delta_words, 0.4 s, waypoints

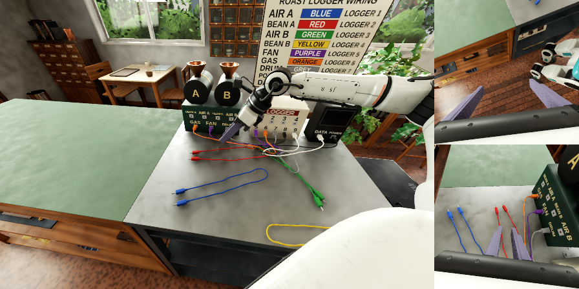R 30 348 456, -49 85 19, 37 0 93, 25. L -468 281 -50, 9 97 24, 93 0 -36, 128. Base. Head -29 40. Camera 1301, 0 64 76, 100 0 0

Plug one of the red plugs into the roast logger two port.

R left 98 down 60 near 9 ccw 19 tipright 1 L right 0 B500500500
